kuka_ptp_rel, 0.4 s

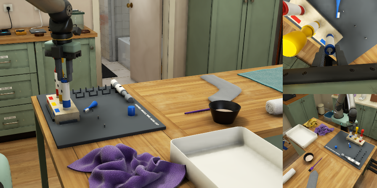R joints -72 25 -25 97 12 61 -5, 352 408 161, 0 0 -100, 75 -67 0, 25. Torso joints 508. Base. Camera 142 -773 524, 36 87 -34, 92 -38 0

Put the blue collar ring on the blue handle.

PTP_REL {A1 0.06, A2 0.14, A3 0.06, A4 0.16, A5 0.07, A6 -0.29, A7 -0.07}
GRIP(41.3)
